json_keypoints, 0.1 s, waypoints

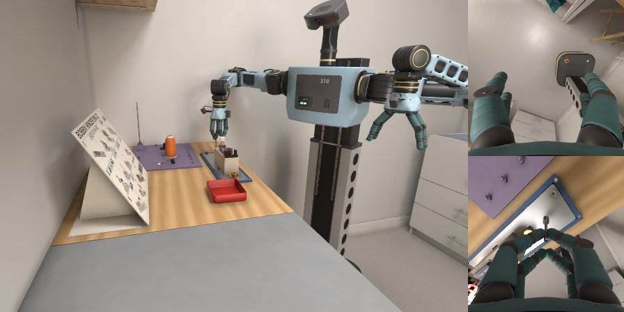R 314 -361 107, 0 0 -100, -92 -39 0, 0, tips 18 -8 130, 19 8 131, -19 5 130, -19 -6 130. L 285 359 220, 0 0 -100, 0 -100 0, 112, tips 19 66 131, 19 -66 131, -19 -66 131, -19 66 131. Base. Camera 1187 594 406, -68 -67 -29, -70 71 2
{"right": {"points": [313.6, -360.2, 227.1, 322.9, -356.6, 107.1, 304.5, -364.5, 107.1], "thumb": [18.3, -8.1, 130.3], "index": [18.6, 8.1, 130.8], "middle": [-18.6, 5.1, 130.3], "ring": [-18.6, -5.8, 130.2]}, "left": {"points": [285.4, 358.8, 339.8, 285.2, 293.1, 219.7, 285.1, 424.8, 219.9], "thumb": [18.6, 66.1, 131.0], "index": [18.6, -66.1, 131.0], "middle": [-18.6, -66.1, 131.0], "ring": [-18.6, 66.1, 131.0]}, "base": [0.0, 0.0, 0.000]}

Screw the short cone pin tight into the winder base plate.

{"right": {"points": [325.6, -357.5, 227.6, 335.4, -360.6, 107.6, 315.3, -355.0, 107.6], "thumb": [18.4, 1.2, 126.1], "index": [18.6, -7.7, 122.6], "middle": [-18.6, -8.7, 122.7], "ring": [-18.6, 8.1, 122.5]}, "left": {"points": [284.9, 359.2, 339.8, 284.9, 293.4, 219.8, 284.8, 425.1, 219.8]}, "base": [-0.2, 0.1, 0.000]}
